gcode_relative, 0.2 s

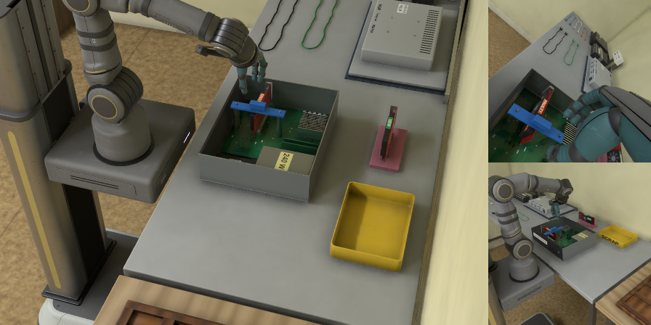R 349 110 197, -1 -1 -100, 22 98 -1, 42, tips 12 12 105, 18 67 106, 3 67 105. Base. Camera 747 -1154 1201, -23 69 -69, 95 30 -1

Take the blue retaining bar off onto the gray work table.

G91 G1 X10.6 Y22.8 Z-15.2 A0.2 B0.2 C6.4 S41.8
